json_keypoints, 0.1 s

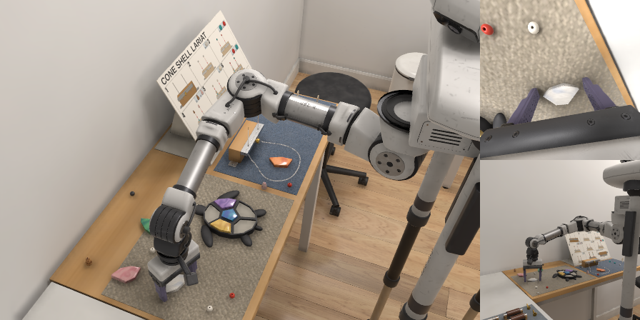R 664 270 16, 0 1 -100, 48 88 1, 78. Base. Camera 351 832 1040, 20 -69 -70, -96 -28 0
{"arm": {"points": [664.1, 269.7, 136.3, 641.0, 227.4, 16.0, 687.9, 313.6, 16.7]}, "base": [0.0, 0.0, 0.000]}

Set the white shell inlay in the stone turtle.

{"arm": {"points": [665.0, 268.8, 136.5, 651.1, 244.0, 16.3, 678.9, 295.1, 16.6]}, "base": [-0.1, 0.0, 0.000]}
